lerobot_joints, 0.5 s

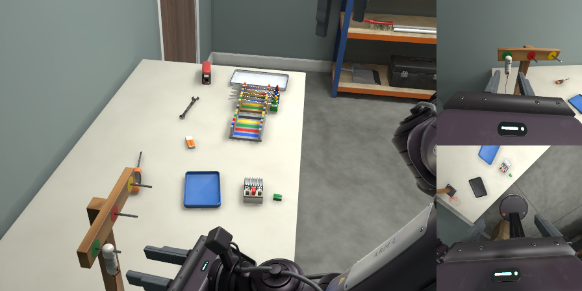R joints 159 -2 -113 83 -80 71 166, 373 48 1359, 0 0 -100, 0 -100 0, 110. L joints 39 136 -112 133 56 -11 -93, 298 578 1138, 88 41 -22, 43 -90 1, 39. Torso joints 811. Camera -90 779 1657, 61 -54 -58, -67 -75 0
{"right_j1.pos": 159.3, "right_j2.pos": -1.6, "right_j3.pos": -113.0, "right_j4.pos": 83.4, "right_j5.pos": -80.1, "right_j6.pos": 71.4, "right_j7.pos": 166.1, "right_grip.pos": 100, "left_j1.pos": 39.1, "left_j2.pos": 136.3, "left_j3.pos": -112.4, "left_j4.pos": 132.8, "left_j5.pos": 56.0, "left_j6.pos": -10.8, "left_j7.pos": -92.6, "left_grip.pos": 35, "t1.pos": 810.7}

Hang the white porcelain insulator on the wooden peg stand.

{"right_j1.pos": 159.3, "right_j2.pos": -1.8, "right_j3.pos": -113.1, "right_j4.pos": 83.2, "right_j5.pos": -80.1, "right_j6.pos": 71.5, "right_j7.pos": 166.0, "right_grip.pos": 100, "left_j1.pos": 39.7, "left_j2.pos": 133.1, "left_j3.pos": -108.0, "left_j4.pos": 129.3, "left_j5.pos": 52.3, "left_j6.pos": -13.5, "left_j7.pos": -90.0, "left_grip.pos": 35, "t1.pos": 810.7}
